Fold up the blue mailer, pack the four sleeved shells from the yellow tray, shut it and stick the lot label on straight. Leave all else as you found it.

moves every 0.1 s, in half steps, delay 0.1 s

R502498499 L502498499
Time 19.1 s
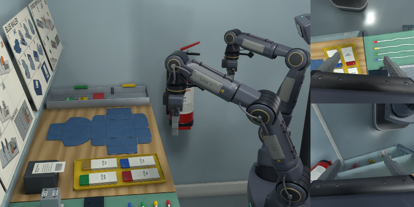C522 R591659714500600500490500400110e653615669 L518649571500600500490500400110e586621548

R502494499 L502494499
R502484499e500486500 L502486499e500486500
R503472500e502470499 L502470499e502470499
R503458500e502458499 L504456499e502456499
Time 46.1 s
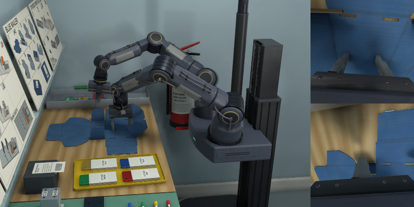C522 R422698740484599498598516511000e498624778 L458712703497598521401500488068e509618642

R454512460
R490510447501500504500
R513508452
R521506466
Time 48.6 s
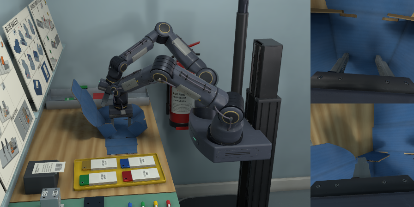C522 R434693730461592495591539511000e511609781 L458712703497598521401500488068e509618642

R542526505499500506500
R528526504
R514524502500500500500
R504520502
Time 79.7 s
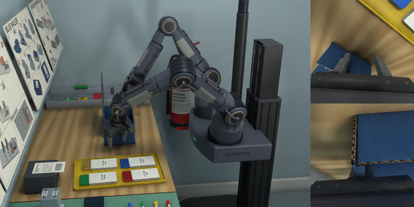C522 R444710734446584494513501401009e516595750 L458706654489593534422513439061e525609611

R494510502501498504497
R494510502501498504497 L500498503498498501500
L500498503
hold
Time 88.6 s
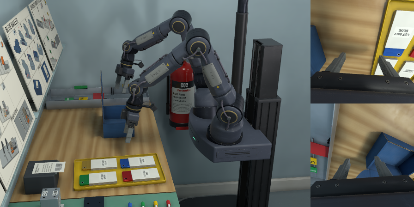C522 R454680754476595481563500422061e530587737 L472696640481598499514501401084e542589628

R479488519486464505500 L549512419503496478500
R472490509483466508500 L540510434502498480500
R468490505481466508500 L531506448501498484500
R465492504479466509500 L527506459500498487500
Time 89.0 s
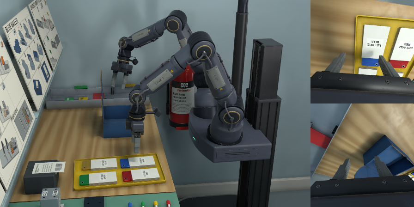C522 R449678757479592466581496441061e523590747 L481699625496600501516501401084e544590622

R465492504477468510500 L516502475
R467492503479468509500
R465492504479468509500
R465492504479466509500
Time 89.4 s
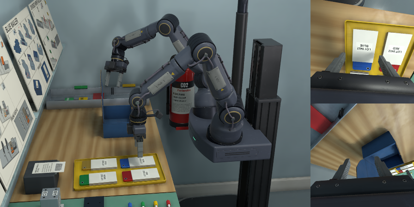C522 R442676758484585450591494460061e516595753 L483699621500600501517501401084e544590620

R467492503477468510500
R467492503477468510500
R468492505479468509500e452570552
R468490505479466509500e453580554
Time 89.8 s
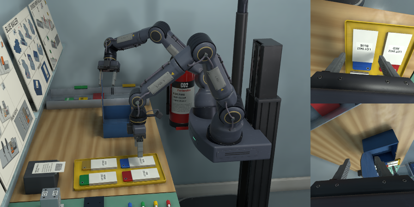C522 R435675759492576435599495483061e505606761 L483699621500600500517500401084e544590621

R466490506479468509500
R471492505481470508500
R485496504486482505500
hold
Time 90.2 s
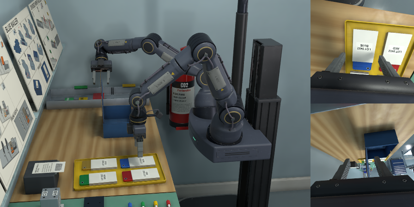C522 R427673760507565424600501509061e494628772 L483699621500600500517500401084e544590621

hold
R502498496
L502500499
hold
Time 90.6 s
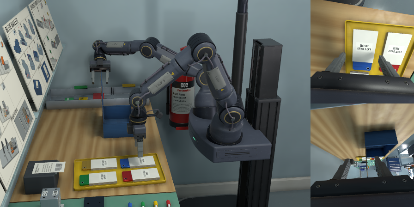C522 R427673760507563423599502510061e494628773 L483699621500600500517500401084e544590621

R503498498
L502500499
hold
R504500499
hold
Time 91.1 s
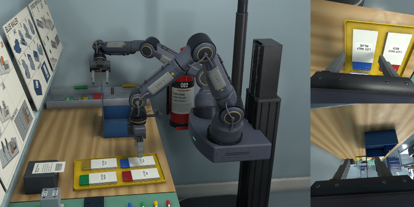C522 R427673760507563423599502510061e494627772 L483699621500600500517500401084e544591621

L503500500
L503516498
L505540494
L505550494
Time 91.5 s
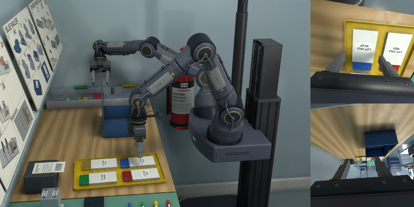C522 R428673760507563423600502510061e495627772 L483701620500600500517500401084e543591620

L505544496
L502532499
L502528499
L502520499
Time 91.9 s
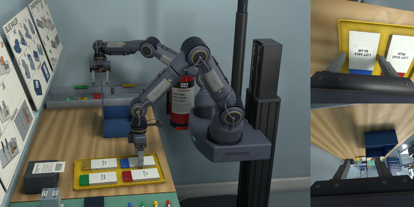C522 R428673760507563423600502510061e495627772 L484710620500600500517500401084e538594620

hold
hold
hold
hold
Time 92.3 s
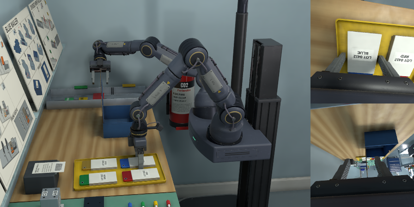C522 R428673760507563423600502510061e495627772 L484712620500600500517500401084e536595620

hold
hold
L501498502
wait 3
L502498499500502500493
hold
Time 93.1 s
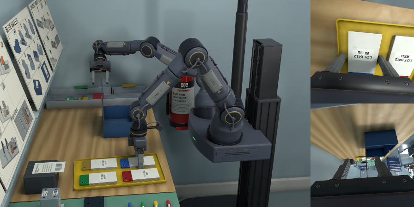C522 R428673760507563423600502510061e495627772 L484712620500600500517500401084e536595620

L502500499500500500500
hold
L502500499500500500493
L502498499500500500493
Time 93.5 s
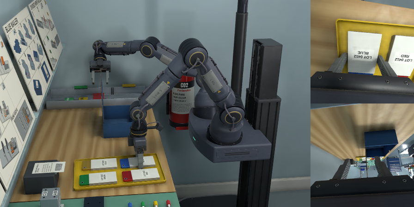C522 R428673760507563423600502510061e495627772 L484712620500600500516500401073e536595620

L503498500500500500493
L501498502
L500492500
L500470500500500500493
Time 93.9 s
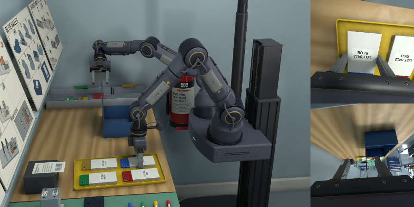C522 R428673760507563423600502510061e495627772 L484712620500600500516500401072e536595620

L501446504500502500500
L496436521500512500500
L489442539500524500500
L483458553500534500500
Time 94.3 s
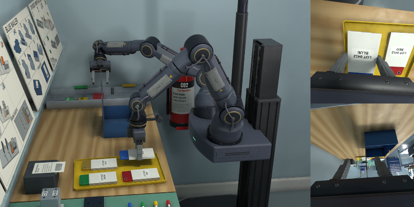C522 R428673760507563423600502510061e495627772 L483702622500600500511500401072e541592621

L481474560500538500500
L481482563500542500500
L480482566500542500500
L479482564500540500500
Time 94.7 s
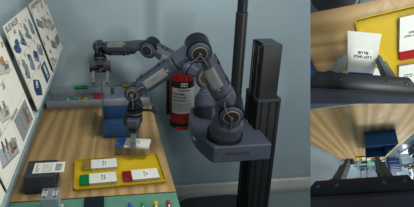C522 R428673760507563423600502510061e495627772 L478696636500600500480500402072e540591624

L480482566501540502500
L481482563501540502500
L482482562500540500500
L479482564500542500500
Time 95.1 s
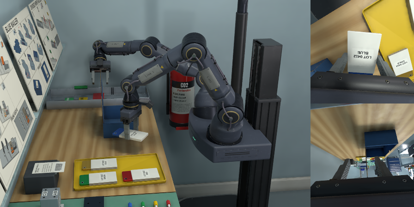C522 R428673760507563423600502510061e495627772 L474693650500600500453500412072e537592628

R502498499 L481484563500540500500
L480484566500540500500
L482484568501540502500
L480486572501540502500
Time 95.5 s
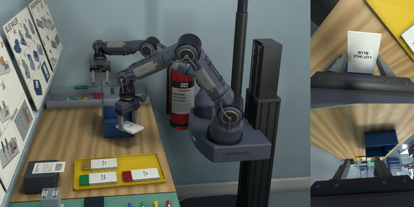C522 R427673760507563423600502510061e495627772 L470690662500600500432500427072e533594632

L479488577500540500500
L479490587500540500500
L480494594500540500500
L479496600500540500500
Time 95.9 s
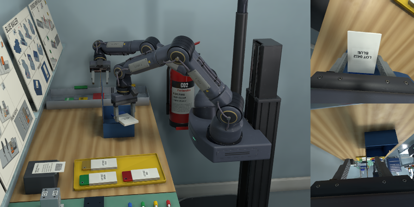C522 R427673760507563423600502510061e495627772 L465688679500600500414500449072e527597638

L477500604501540502500
L478500608503540500500
L480508602501538502500
L482536578500528500500
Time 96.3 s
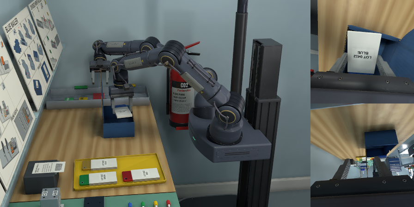C522 R427673760507563423600502510061e495627772 L460688703501600500402501479072e517607654

L487566545500518500500
L491584517
L494582502501502502500
L498566497
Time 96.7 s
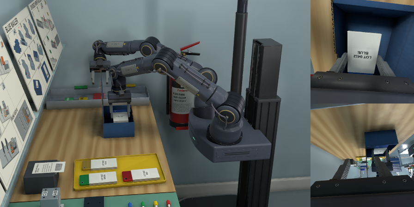C522 R427673760507563423600502510061e495627772 L457704709501600500401501487072e511616660

L500546497
L502530499
L502522499
L502510499
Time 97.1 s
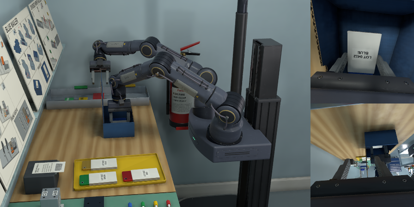C522 R427673760507563423600502510061e495627772 L457712709500600500401500487072e509619661

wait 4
L503500498
hold
L505498496
hold
hold
